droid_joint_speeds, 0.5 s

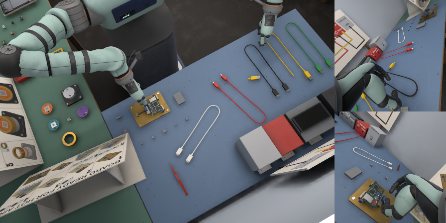R joints 138 74 -114 139 -136 72 -93, 471 -139 82, 0 10 -99, 100 -5 0, 7, tips 14 25 91, 15 53 92, 5 37 58. L joints 13 80 20 116 117 -84 23, 476 367 70, -2 -7 -100, -87 50 -2, 18, tips 14 -17 91, 14 -58 92, 5 -37 63. Torso joints 125. Base. Camera 846 -131 1000, -29 5 -95, 46 88 -10

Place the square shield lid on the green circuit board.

[0.15, 0.84, -0.31, 0.02, 0.09, -0.03, -0.93, 0.81, 0.000, 0.000, 0.000, 0.000, 0.000, 0.000, 0.000, 0.000, 0.007, 0.11, -0.22, -0.15, -0.61, 0.64, -0.50, -1.10, 0.84, -0.001, -0.007, -0.001, 0.001, 0.007, -0.002, 0.000, 0.000, -0.004, 0.005, 0.000, 0.000, 0.000]
